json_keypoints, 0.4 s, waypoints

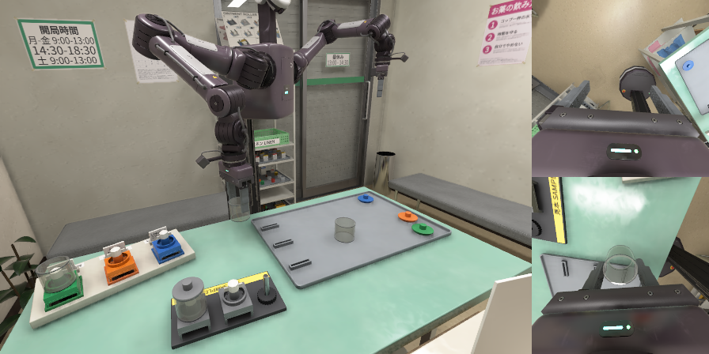R 133 -489 130, 1 0 -100, -85 53 -1, 56. L 483 284 377, 0 0 -100, 0 -100 0, 110. Base. Camera 465 -1060 452, -37 86 -35, 93 38 -5
{"right": {"points": [132.3, -488.9, 250.3, 165.7, -508.7, 130.5, 100.8, -468.5, 130.1]}, "left": {"points": [482.9, 284.4, 496.7, 482.7, 219.5, 376.6, 482.7, 349.5, 376.8]}, "base": [0.0, 0.0, 0.000]}

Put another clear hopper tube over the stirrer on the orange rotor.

{"right": {"points": [62.6, -562.6, 262.9, 91.6, -580.1, 143.0, 35.0, -545.1, 142.7]}, "left": {"points": [482.6, 284.2, 496.5, 482.5, 219.4, 376.4, 482.5, 349.4, 376.6]}, "base": [0.0, 0.1, 0.000]}
